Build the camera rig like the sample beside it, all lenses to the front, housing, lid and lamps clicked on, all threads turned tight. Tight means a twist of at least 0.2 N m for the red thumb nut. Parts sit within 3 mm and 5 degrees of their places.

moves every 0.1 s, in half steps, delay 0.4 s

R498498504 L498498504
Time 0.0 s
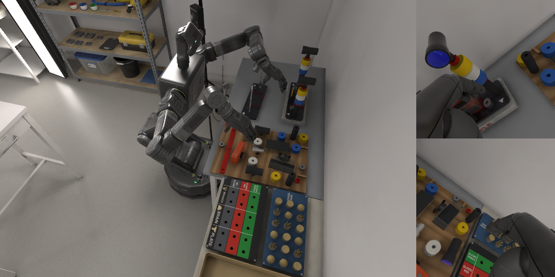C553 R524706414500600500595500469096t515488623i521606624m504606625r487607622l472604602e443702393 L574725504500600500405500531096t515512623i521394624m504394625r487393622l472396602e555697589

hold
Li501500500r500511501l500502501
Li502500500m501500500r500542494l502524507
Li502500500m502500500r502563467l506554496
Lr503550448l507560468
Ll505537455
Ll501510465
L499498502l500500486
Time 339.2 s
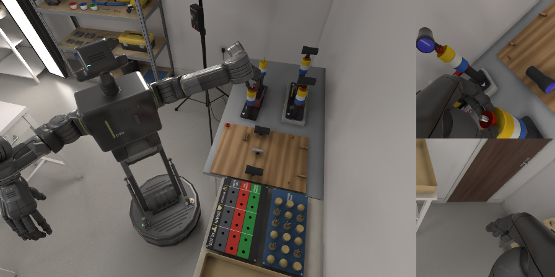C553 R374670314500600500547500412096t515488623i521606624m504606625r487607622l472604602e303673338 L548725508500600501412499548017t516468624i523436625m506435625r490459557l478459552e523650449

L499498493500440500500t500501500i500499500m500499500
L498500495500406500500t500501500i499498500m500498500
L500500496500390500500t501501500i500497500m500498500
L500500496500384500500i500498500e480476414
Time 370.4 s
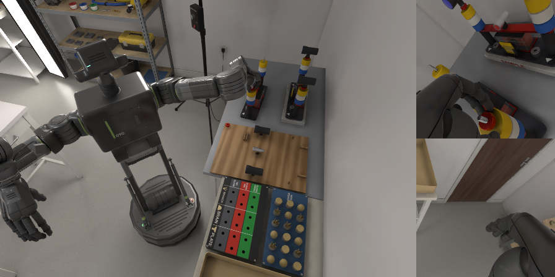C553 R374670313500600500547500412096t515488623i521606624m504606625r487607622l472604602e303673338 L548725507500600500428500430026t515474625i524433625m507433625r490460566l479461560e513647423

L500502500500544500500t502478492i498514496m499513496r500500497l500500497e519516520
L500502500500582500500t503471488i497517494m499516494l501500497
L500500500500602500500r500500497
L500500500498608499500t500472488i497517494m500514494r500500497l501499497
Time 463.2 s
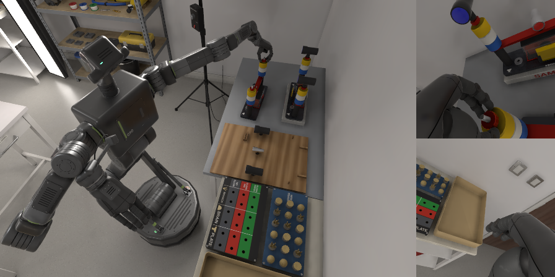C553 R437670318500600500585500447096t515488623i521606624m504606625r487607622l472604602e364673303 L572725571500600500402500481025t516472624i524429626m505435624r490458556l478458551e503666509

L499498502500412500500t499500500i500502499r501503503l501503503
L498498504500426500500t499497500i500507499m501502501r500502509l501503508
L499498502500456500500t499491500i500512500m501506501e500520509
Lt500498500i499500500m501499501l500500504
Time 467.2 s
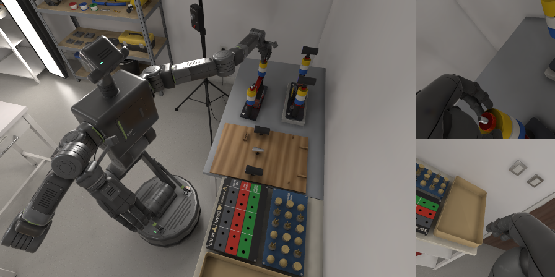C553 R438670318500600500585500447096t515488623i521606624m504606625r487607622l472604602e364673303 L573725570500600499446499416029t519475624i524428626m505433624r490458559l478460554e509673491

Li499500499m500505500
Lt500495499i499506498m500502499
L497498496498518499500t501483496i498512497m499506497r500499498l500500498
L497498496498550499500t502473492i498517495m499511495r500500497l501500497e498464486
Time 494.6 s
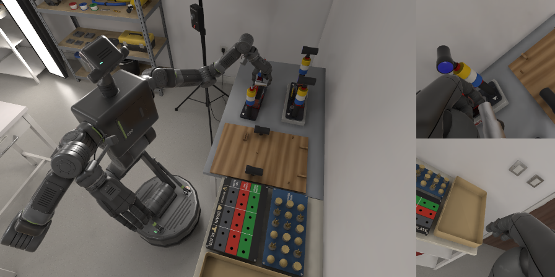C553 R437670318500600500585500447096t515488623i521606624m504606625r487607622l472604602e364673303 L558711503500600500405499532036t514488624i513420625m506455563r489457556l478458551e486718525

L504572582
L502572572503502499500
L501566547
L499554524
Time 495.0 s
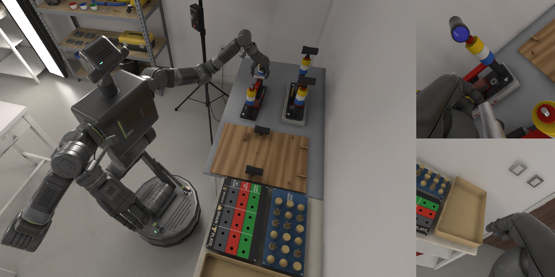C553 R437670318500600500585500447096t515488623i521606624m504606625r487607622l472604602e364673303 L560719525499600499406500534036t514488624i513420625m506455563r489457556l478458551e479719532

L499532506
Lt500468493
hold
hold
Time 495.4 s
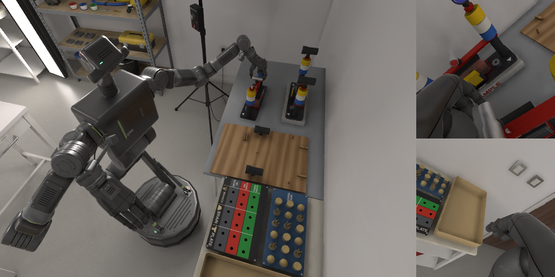C553 R437670318500600500585500447096t515488623i521606624m504606625r487607622l472604602e364673303 L560734539500600500406500535036t514488624i513420625m506455563r489457556l478458551e475723533

hold
hold
L499496497t503469494
L498496495
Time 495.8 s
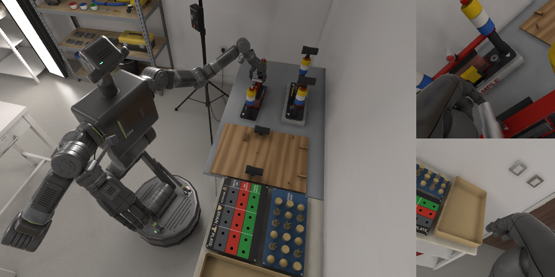C553 R437670318500600500585500447096t515488623i521606624m504606625r487607622l472604602e364673303 L560737539500600500406500535035t512488624i513420625m506455563r489457556l478458551e474725532

L498496495500502500500
hold
hold
L500504496504498502500
L499512493506496501500
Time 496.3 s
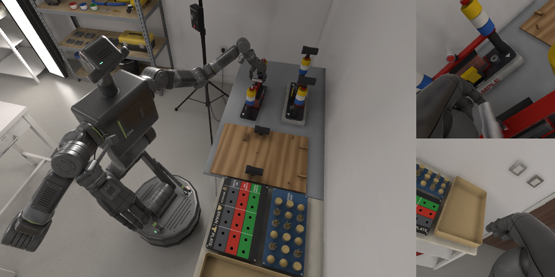C553 R437670318500600500585500447096t515488623i521606624m504606625r487607622l472604602e364673303 L560737539500600500406500535036t512488624i513420625m506455563r489457556l478458551e474725532

L499516493
L497516496502498501500
L499514497t504468494
L501512498
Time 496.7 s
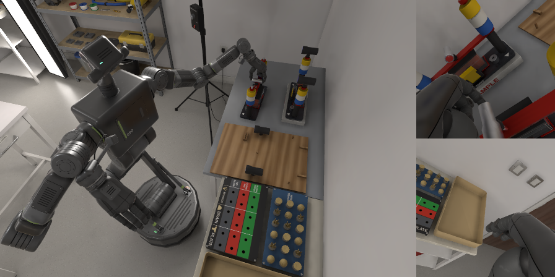C553 R437670318500600500585500447096t515488623i521606624m504606625r487607622l472604602e364673303 L560738538499600502406499535036t512488624i513420625m506455563r489457556l478458551e474725532

L500506500
L498502499
hold
hold
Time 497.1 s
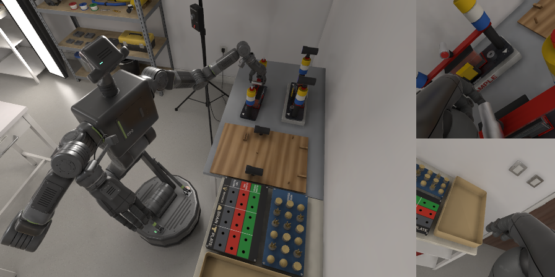C553 R437670318500600500585500447096t515488623i521606624m504606625r487607622l472604602e364673303 L560742538499600503406498533036t513488624i513420625m506455563r489457556l478458551e473727531

L498504499498502499500
L500508500
L500512500496502498500
L500514500
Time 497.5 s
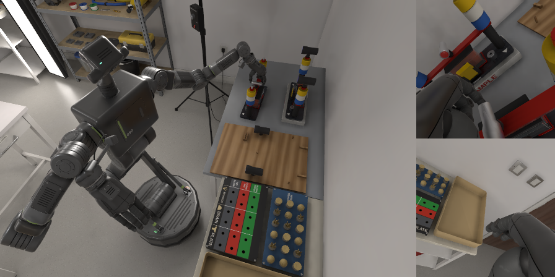C553 R437670318500600500585500447096t515488623i521606624m504606625r487607622l472604602e364673303 L560742538499600503406498533036t513488624i513420625m506455563r489457556l478458551e473727531

L500518500
L500522500
L501522498
L501520498499502502500
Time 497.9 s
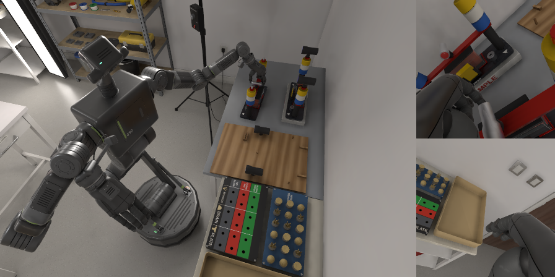C553 R437670318500600500585500447096t515488623i521606624m504606625r487607622l472604602e364673303 L560742538501600501406500534036t513489624i513420625m506455563r489457556l478458551e472728531

hold
L500518500
hold
L501510498499496502500
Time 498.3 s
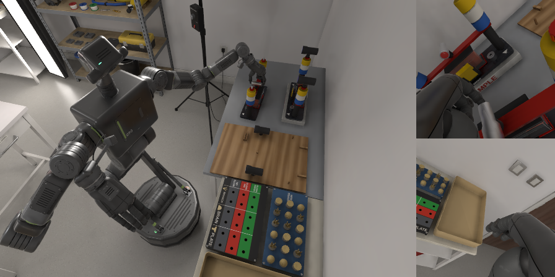C553 R437670318500600500585500447096t515488623i521606624m504606625r487607622l472604602e364673303 L560743538501600501406501535036t513489624i513420625m506455563r489457556l478458551e472728531

L501502498499494502500
L501500498
Lt503475496i504523496
Lt500492500i501508500
L499500497t500501500i499500500
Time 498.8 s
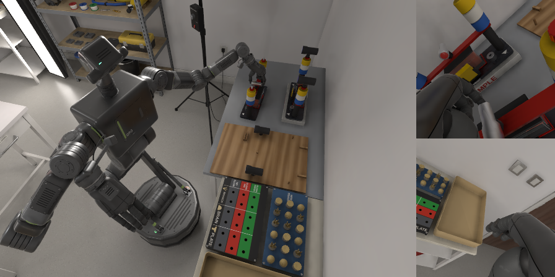C553 R437670318500600500585500447096t515488623i521606624m504606625r487607622l472604602e364673303 L560743538501600501406501534036t513489624i513420625m506455563r489457556l478458551e472729531

Li499499500
L500500500t500501500i500498500
Lt500502500i500498500
Lt500505500i500495500m500500502r500501501l500501501
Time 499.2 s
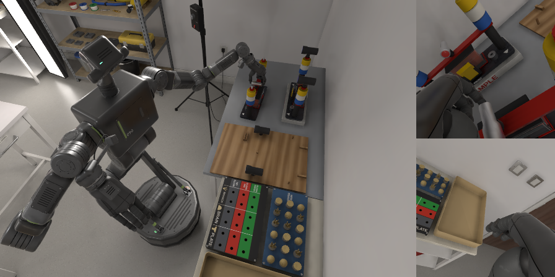C553 R437670318500600500585500447096t515488623i521606624m504606625r487607622l472604602e364673303 L560743538501600501405500533037t513490625i514419625m506455563r489457556l478458551e472729531

Lt501505500i501494500m500501506r500500503l500500503
L499496497t501503500m500500506r500501504l500501504
Lt502500500m500500506r500502507l501502506
Li501499500m500500505
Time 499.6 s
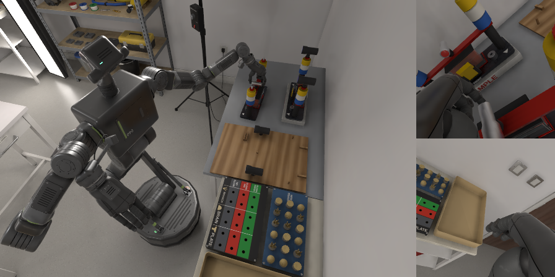C553 R437670318500600500585500447096t515488623i521606624m504606625r487607622l472604602e364673303 L560743538500600501406500533041t513492624i513417625m506455563r490457556l478458551e472729531

Lm500501504r500501505l501500502
Lm500500503r500500502l500500502
hold
Lm500500501r500500501
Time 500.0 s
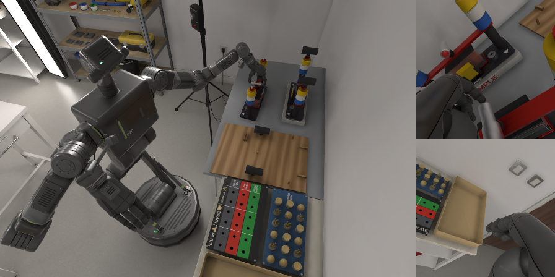C553 R437670318500600500585500447096t515488623i521606624m504606625r487607622l472604602e364673303 L560743538501600501405500533047t514496624i514411625m506456570r490459562l478460557e472729531

Ll501501501
hold
L498494499
L501484498503502504500
L503472499503502508500
L503462499502504510500
L504460497503504508500
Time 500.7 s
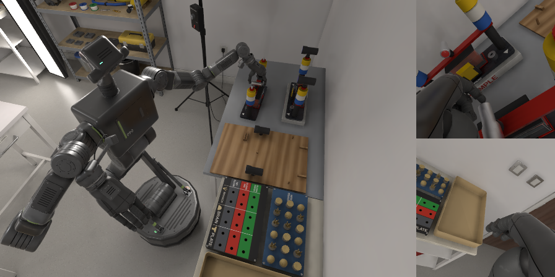C553 R437670318500600500585500447096t515488623i521606624m504606625r487607622l472604602e364673303 L560743538501600501405500533047t515496624i515411625m506456574r490460566l479461560e472729531

L503474499
L501490498
hold
Lt500498500i500503500
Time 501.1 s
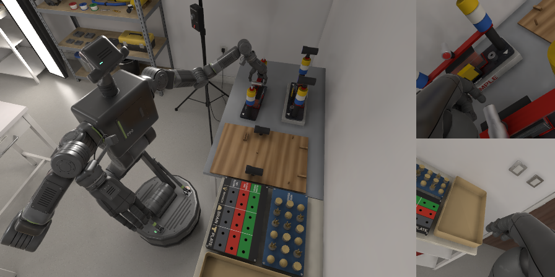C553 R437670318500600500585500447096t515488623i521606624m504606625r487607622l472604602e364673303 L561738538496600502406496534047t515496624i515411625m506456574r490460566l479461560e475724532

L498496499t500492500i500509500
Lt500489500i500513500
Lt500489500i500512500
Lt500490500i500512500
Lt500491500i500505500
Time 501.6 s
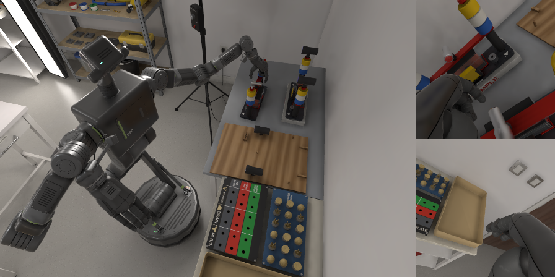C553 R437670318500600500585500447096t515488623i521606624m504606625r487607622l472604602e364673303 L561735538494600503407493535046t515495624i515412625m506456574r490460566l479461560e476721533

Lt500491500i500505500
Lt500499499i500504499
Lt501491498i501515497m500500498r500500498l500499498
Lt500500499i499500500m500499500r501500500l500500499
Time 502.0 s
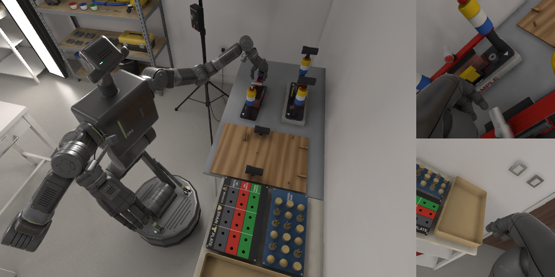C553 R437670318500600500585500447096t515488623i521606624m504606625r487607622l472604602e364673303 L561735538494600503407494535026t515483625i515427625m506457574r490460566l479461560e476721533

Lt501490498i501507498m500500499r500500499l500500499
L499496497t500502501i500495501m500500501r500500501l500500501
Lt500497500i501504500r499500500
Lt501489497i502511497m500500497r500500498l501499498
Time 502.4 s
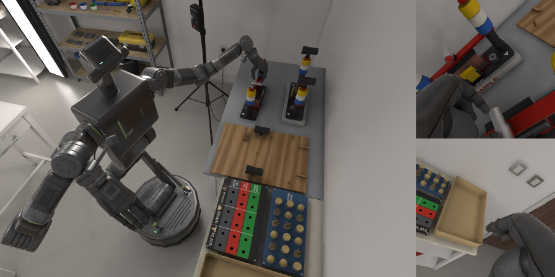C553 R437670318500600500585500447096t515488623i521606624m504606625r487607622l472604602e364673303 L561735538494600503407494535014t515475624i515435624m506457574r490460566l479461559e476721533

Lt499502501i499496501m500500501r500500501l501500500
Lt499506502m500500501r500500501
hold
hold
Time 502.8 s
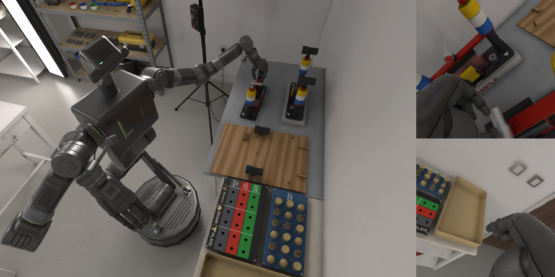C553 R437670318500600500585500447096t515488623i521606624m504606625r487607622l472604602e364673303 L561735538494600503407494535010t515471623i516436624m506456574r490460566l478461559e476721533

hold
hold
L498500499
hold
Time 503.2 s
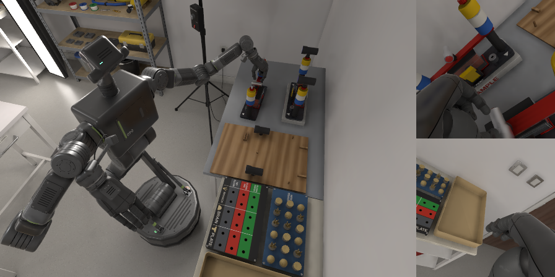C553 R437670318500600500585500447096t515488623i521606624m504606625r487607622l472604602e364673303 L561735538494600503407494535013t515473624i515433625m506456574r490460566l479461559e476721533

L499500497
L499504497
L499512497
L498516499
L498518499502500501500
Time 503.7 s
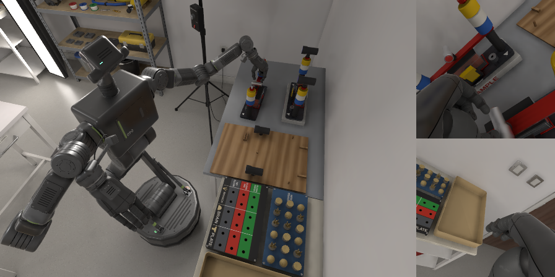C553 R437670318500600500585500447096t515488623i521606624m504606625r487607622l472604602e364673303 L561735538494600503407494535014t515474625i515433625m506456574r490460566l479461559e476721533

L498518499
L498526499
L500534500
L502542501
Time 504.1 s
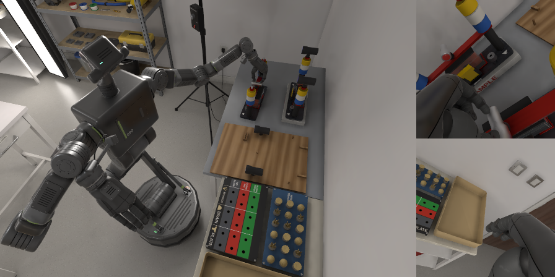C553 R437670318500600500585500447096t515488623i521606624m504606625r487607622l472604602e364673303 L561737538495600503407494535014t515474625i515433625m506456574r490460566l479461559e476722533

L501548503
L501550503t501499500
hold
L500546500t503498500
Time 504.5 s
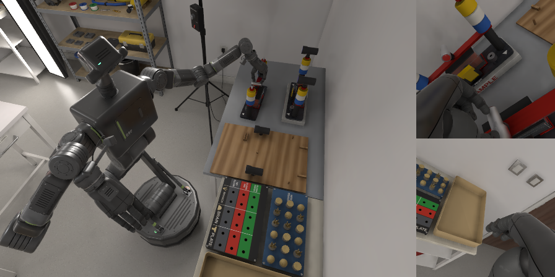C553 R436670318500600500585500447096t515488623i521606624m504606625r487607622l472604602e364673303 L561738538496600504406495535015t514475625i515434625m506456574r490460566l479461559e475723532

Li500499501
L500546500
Lt504498500i500498501
hold
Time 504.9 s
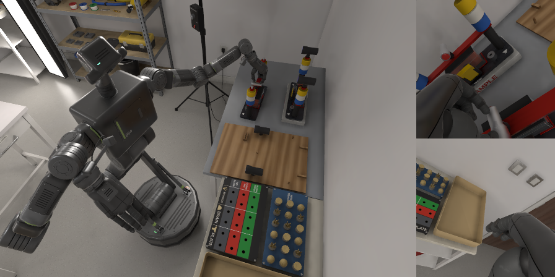C553 R436670317500600500585500447096t515488623i521606624m504606625r487607622l472604602e364673303 L561739538496600504406495535014t513474624i515433625m506456574r490460566l479461559e475723532

hold
L500526500t505500501i500495501
L500506500t505501501i500494501
L501488498
L499472497i499494500
L499472497t498501500i499498500
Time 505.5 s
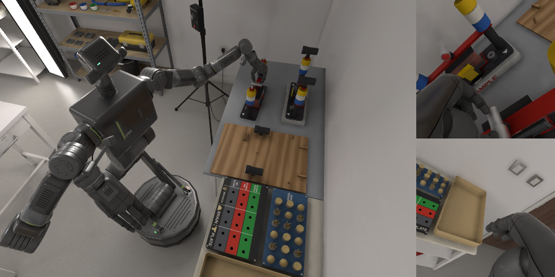C553 R436670318500600500585500447096t515488623i521606624m504606625r487607622l472604602e365673303 L561739538496600504406495535015t514474624i515433625m506456574r490460566l479461559e475723532

Lt497501500i500502500
Li500503500
hold
L498498499
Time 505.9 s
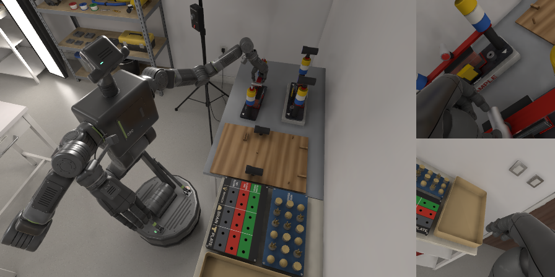C553 R438670319500600500585500447096t515488623i521606624m504606625r487607622l472604602e364673303 L561737538494600504407493535018t518475625i515428626m506456574r490460566l479461559e476722533

hold
L498502499t499498500i500503500
L498510499
L498516499
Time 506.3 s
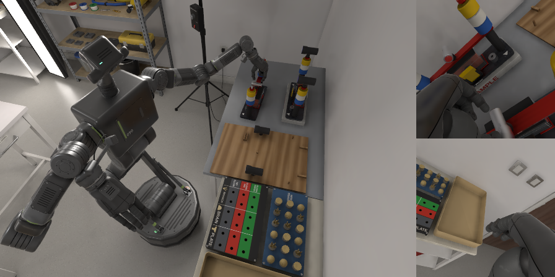C553 R437670318500600500585500447096t515488623i521606624m504606625r487607622l472604602e364673303 L561735538494600504407493535018t516476625i515430626m506456574r490460566l479461559e476721533

L498518499
L498518499
L498518499
L498524499
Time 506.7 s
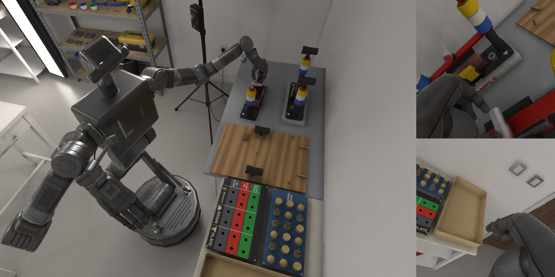C553 R437670318500600500585500447096t515488623i521606624m504606625r487607622l472604602e364673303 L561736538494600504407493535015t515475625i515432626m506456574r490460566l479461559e476721533

L498532499i500500499
L500540500
L500548500t501499500
L502552501t502499500
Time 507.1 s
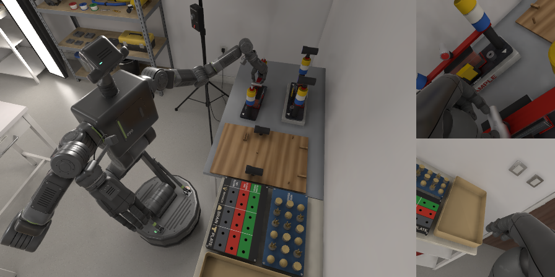C553 R437670318500600500585500447096t515488623i521606624m504606625r487607622l472604602e364673303 L561739538495600504407494535014t515474625i515433626m506456574r490460566l479461559e475723533

Lt502495499i501503500
Lt502489498i501509499m500500498r500499498l500500498
Lt503480495i502517495m500500497r500500497
Lt504473492i504523492m500500497r500500497l501500497
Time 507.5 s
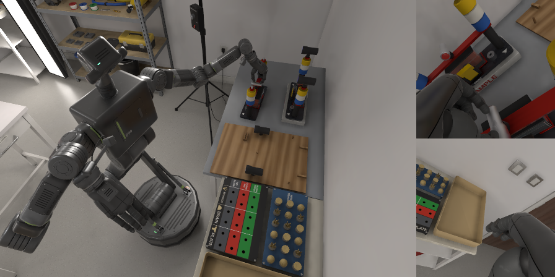C553 R436670317500600500585500447096t515488623i521606624m504606625r487607622l472604602e364673303 L561739538496600504406495535015t514474624i515432625m506456574r490460566l479461559e475723532

Lt504476493i503515494m500500497r500500497
Lt501504502i497484505m500500502r500500502l500500502
L511548496t501507503m500500504r500500502l500500502
Lt501508503m500500503r500500502
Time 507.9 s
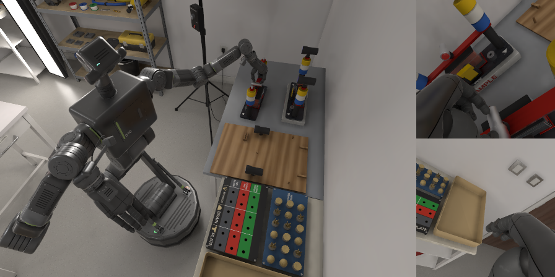C553 R436670317500600500585500447096t515488623i521606624m504606625r487607622l472604602e365673303 L560739538495600505406494535011t514473623i516439624m507456572r490460564l479461558e475723532

Lt502505502i499490502m500500502r500500502l500500501
Li499488503r500500501
Li498487503l500500501
Lt504501501i498485503
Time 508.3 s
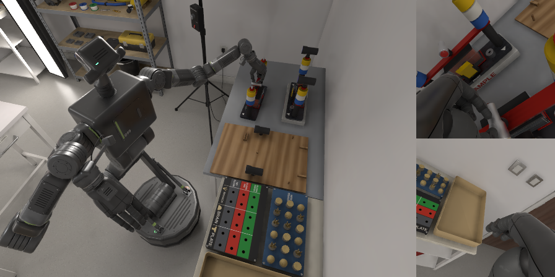C553 R436670318500600500585500447096t515488623i521606624m504606625r487607622l472604602e365673303 L560739539494600505406493535008t514472623i516442623m507456573r490460565l479461558e475723532

Lt504501501i498484503
Lt504501502i497483504
L508504502499500502500t504501502i497482504
Lt505501502i497481503
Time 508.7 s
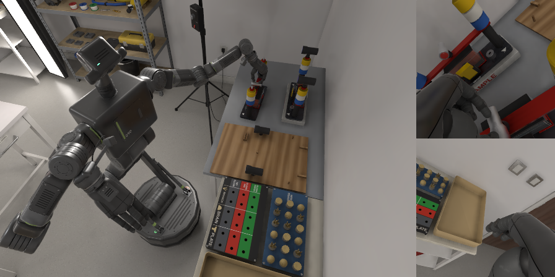C553 R436670317500600500585500447096t515488623i521606624m504606625r487607622l472604602e365673303 L561739538494600505406493535012t513475624i516440623m507456575r490460566l479461559e476723532

Lt503502501i498486501
L498508499t499498499i500502499
Lt497496498i501510499
L496502498t497498498i501508499
